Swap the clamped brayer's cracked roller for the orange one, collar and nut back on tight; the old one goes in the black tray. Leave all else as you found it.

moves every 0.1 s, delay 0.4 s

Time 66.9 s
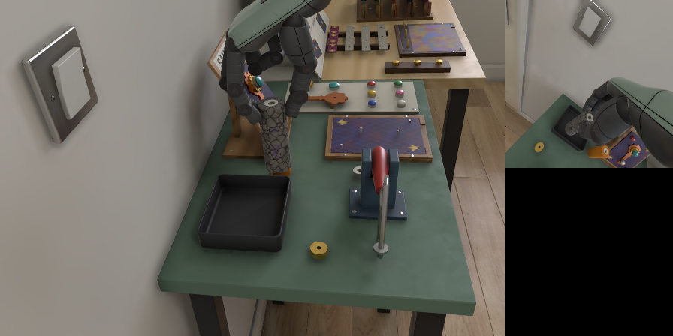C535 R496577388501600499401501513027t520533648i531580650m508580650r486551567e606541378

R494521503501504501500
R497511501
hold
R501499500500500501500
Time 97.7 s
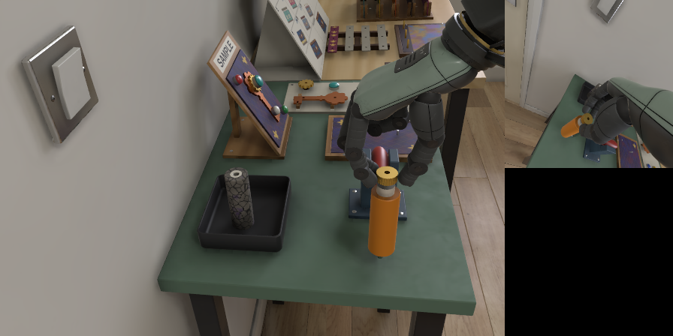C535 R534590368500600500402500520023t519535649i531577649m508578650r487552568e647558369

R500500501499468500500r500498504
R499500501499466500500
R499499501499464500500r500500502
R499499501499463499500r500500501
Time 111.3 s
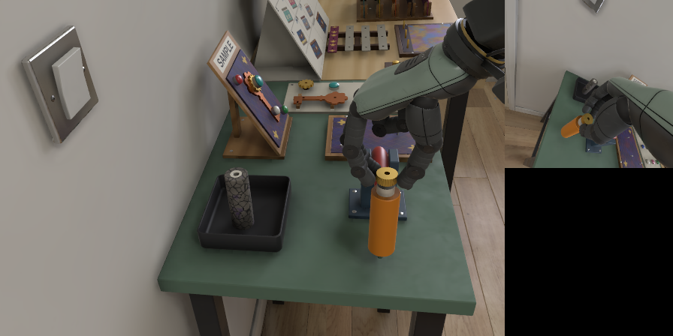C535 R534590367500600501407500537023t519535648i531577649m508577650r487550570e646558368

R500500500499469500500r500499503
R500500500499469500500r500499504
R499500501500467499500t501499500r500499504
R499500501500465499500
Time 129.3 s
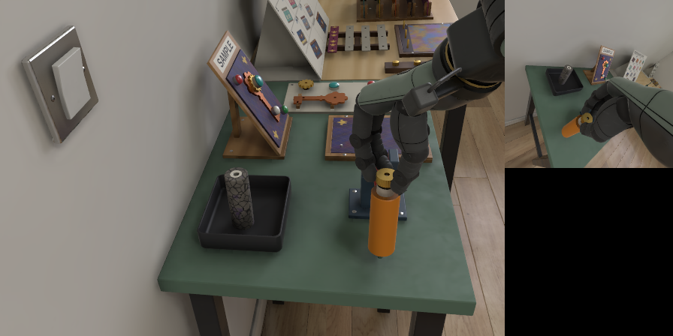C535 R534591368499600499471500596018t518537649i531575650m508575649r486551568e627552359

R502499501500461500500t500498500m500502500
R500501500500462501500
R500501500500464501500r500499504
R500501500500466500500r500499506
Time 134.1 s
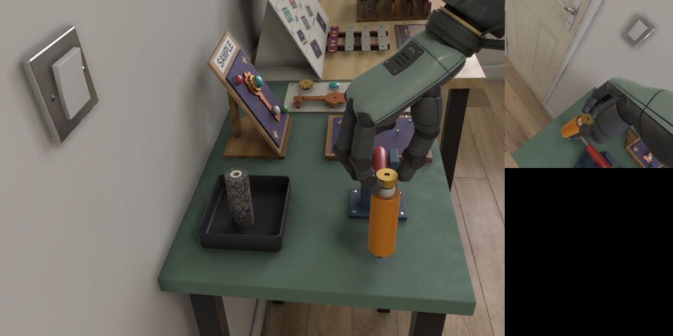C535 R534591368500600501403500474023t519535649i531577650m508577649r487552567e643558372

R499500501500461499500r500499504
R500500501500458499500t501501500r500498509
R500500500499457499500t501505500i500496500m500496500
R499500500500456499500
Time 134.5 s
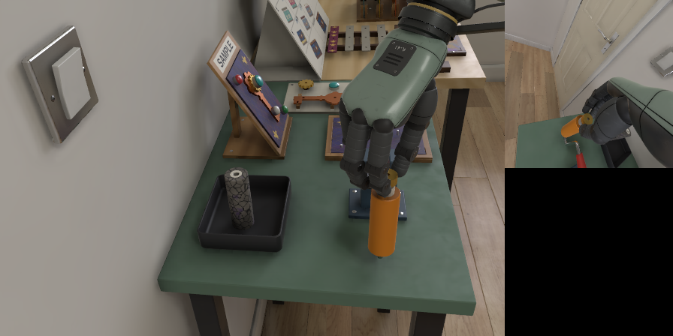C535 R534591368499600500430500429024t519534649i531577650m508577649r487550571e631554376

R500499500500467499500t500504500i500496500m500496500r500500501
R500499500500486498500t500504499i500498500m500499500
Rt500511496i499495498m500497498r500500497
Rt501519494i498491497m500493497r500500496
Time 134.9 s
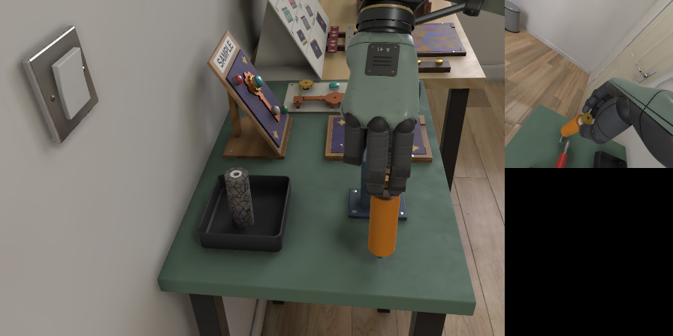C535 R534591368499600500487500401020t520537649i531576650m508576649r487548580e613545381

Rt501519494
R500499500500508500500t502524492i498488496m499490496r500500496
R501499499500521500500t502525491i498487496m499489495
R501499499500529500500t502526491i498486496m499488495r500500497
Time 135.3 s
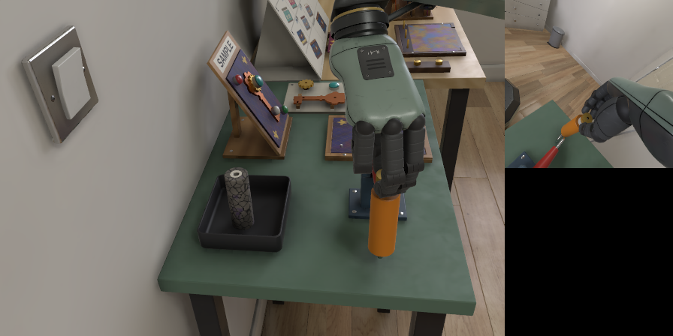C535 R533591368500600500508500400018t520538648i531575650m508574649r487548578e609543381

R501499499500531500500t502525491i498487496r500501497
R500499499500532501500m500489496r500501497
R500500500500531501500t504523492i498489496m500490496r500501497
R500500500500531500500t504522492r500501497
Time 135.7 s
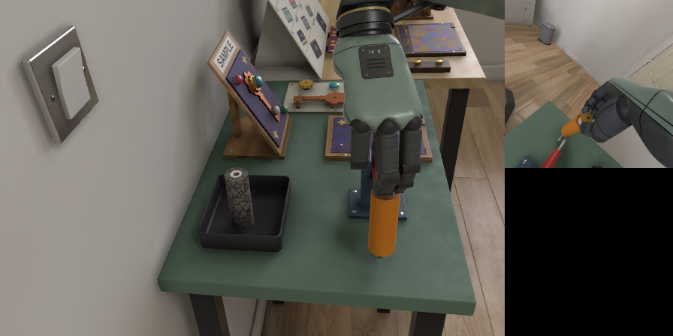C535 R534591368500600500487500401016t519539648i530574650m508574649r487548574e617547380

R500500499500531500500t503521493i499490496m499491496
R500499499501531501500t503520494i499491497r500501498
R500499499501531501500r500502499
R500499499500531500500
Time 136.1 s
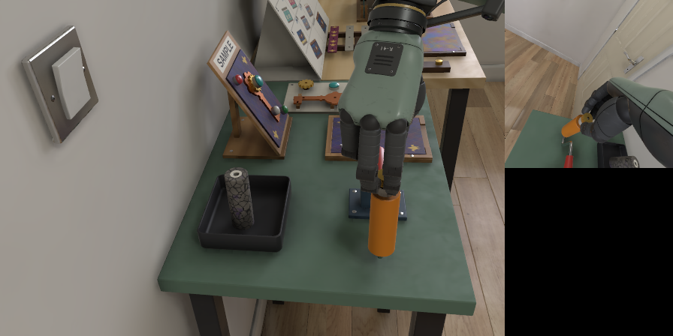C535 R534591368500600499442500419016t519539648i531574650m508574649r487550570e630554377

R500500500500531500500
R500500499501531500500
R500500499501531500500
R500500499500531501500
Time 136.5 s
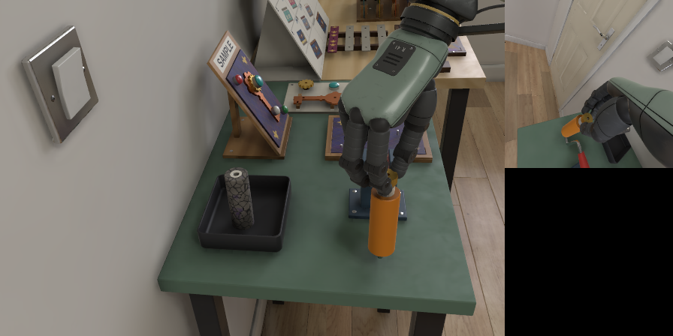C535 R534591368500600500411500455016t519539648i531574650m508574649r487551568e641557373

R500499500500531501500
R499499500501531500500
R499500499501531499500t504519494m500492497
R499500500500531500500
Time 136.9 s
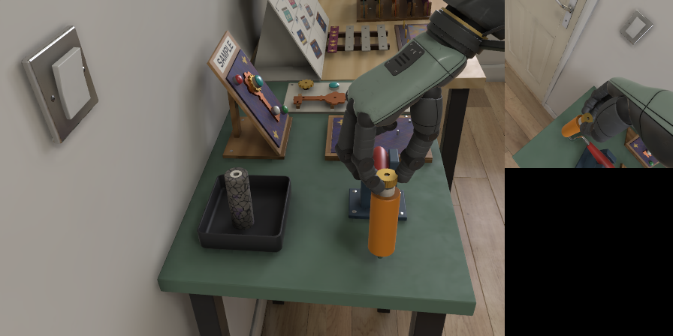C535 R534591368500600500400500502016t519539648i531574650m508574649r487552568e647558369

R500500500500531500500
R500499500501532499500
R499500500501532499500t508517495i498493498
R499500500500532499500
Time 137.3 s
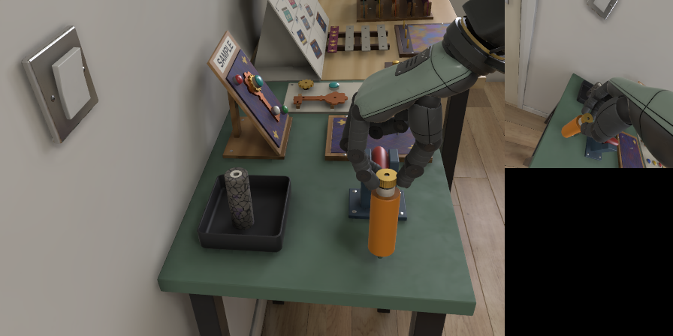C535 R534591367500600500412500547016t517539648i531573649m508575649r487552568e644558366

R500499501500532499500t511517495
R500499501500532499500
R499499500500531499500t513516495m500493497
R498499499500523499500t514516496m500495498
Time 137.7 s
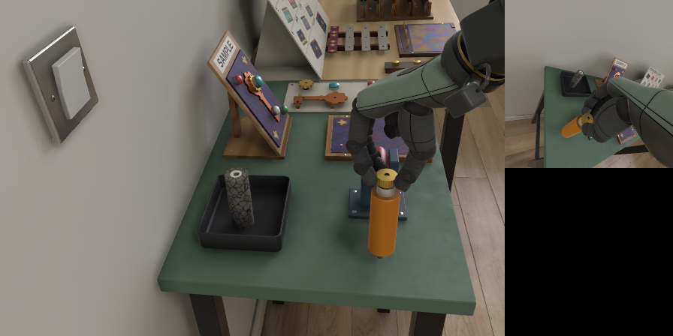C535 R534591367499600500444499583015t514539648i532573649m508575650r487552568e635555362

R499500500500511499500t511515496
Rt511516495m500493497
hold
hold
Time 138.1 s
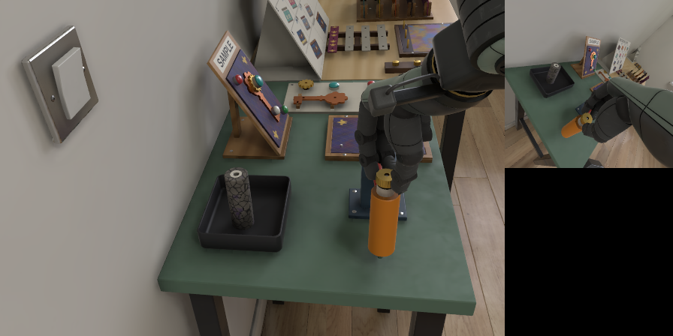C535 R534591367499600500487499599016t516539648i531573650m508574649r487552568e624551358

Rt505508498i499496499m500496499
Rt499500500i500501500m499500500
Rt500499500m500501500
Ri500501500
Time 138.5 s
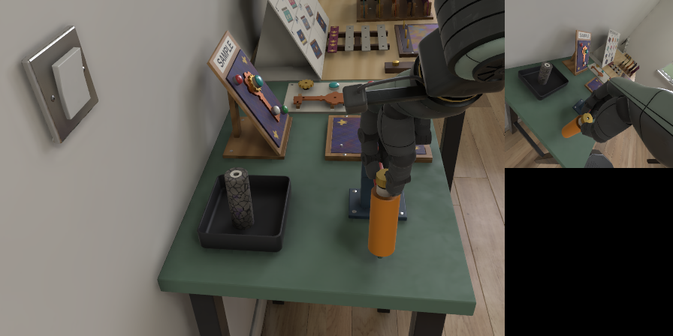C535 R534591367499600501492499600016t517539648i532573650m508575649r487552568e623550358

Rt501500500i500501500m500501500
Rt501499500i500502500m500502500
Rt501497500i500504500m500504500
Rt502497500i500503500m500503500
Rt501498500m500501500r500499501
Rt502499500i499500500m500499500r500498505
R500496500t502497500i499503500m500503500r500499506
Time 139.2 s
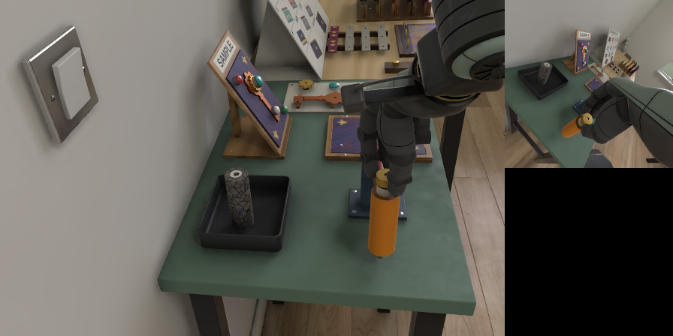C535 R534591367499600500492500600022t516536648i532576650m508577650r487552568e622550358

R500489500t502493500i499507500m500507500r500499506
R500481500500497500500t501490500i500510500m500510500r500499506
R500476500500494499500t501489500i500511500m500511500r500498505
R500474500500490499500t500489500i500511500m500511500r500499504
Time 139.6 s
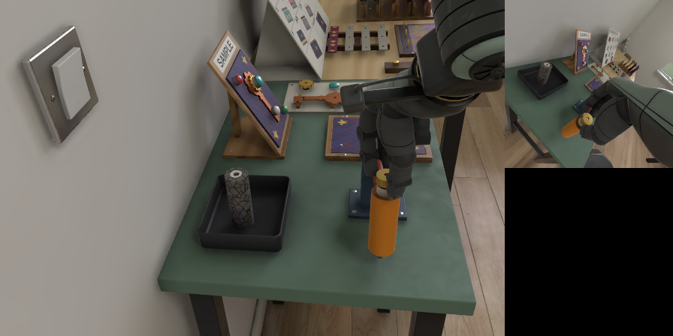C535 R534591368500600500492500600026t518533648i531579650m508579650r487550571e622550358

R500474500500486500500t500489500i500511500m500511500
R500475500500484500500t500491500i500508500m500508500
R500475501500483500500
R500474501500484500500
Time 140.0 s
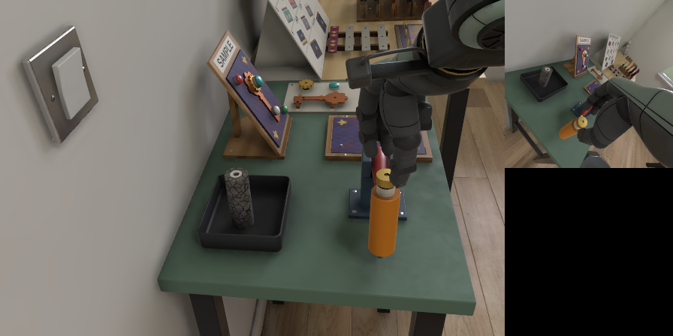C535 R534582367500600500485500599050t519522648i531591650m508591650r487549578e622550358

R500475500500484500500
R500478499500486500500
R500482500500489500500
R500489500500493500500
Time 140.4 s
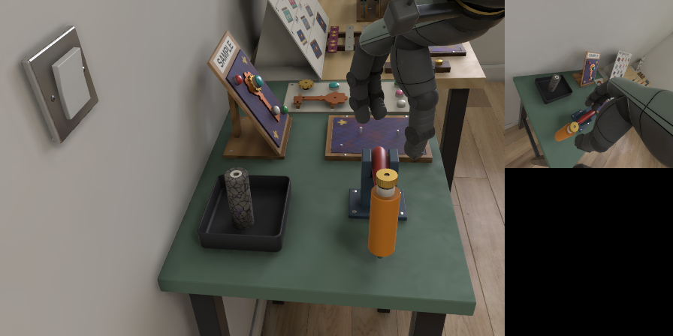C535 R534571368500600500461500592069t519512648i531600650m508600650r487549579e624551359

hold
hold
R500500500
hold
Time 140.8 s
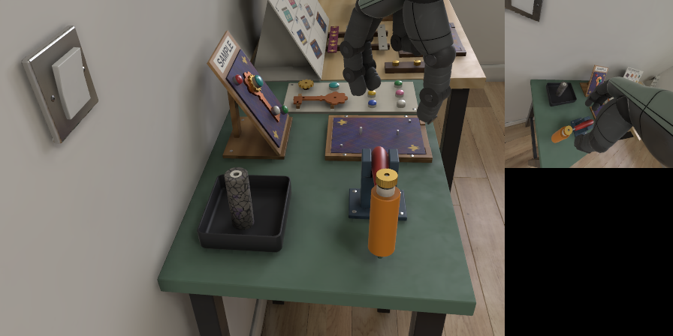C535 R534562367500600500445500584069t519512648i531600650m508600650r487549579e625551360

hold
hold
hold
hold
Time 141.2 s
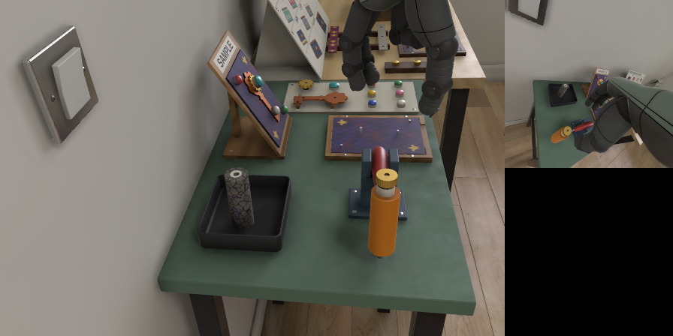C535 R534561367500600500443500582069t519512648i531600650m508600650r487549579e625551360

hold
hold
hold
hold
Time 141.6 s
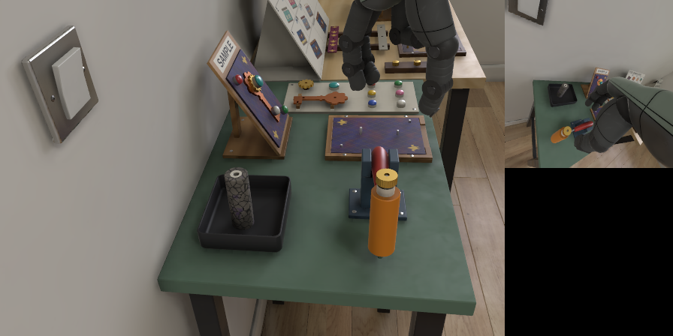C535 R534561367500600500443500582069t519512648i531600650m508600650r487549579e625551360

done
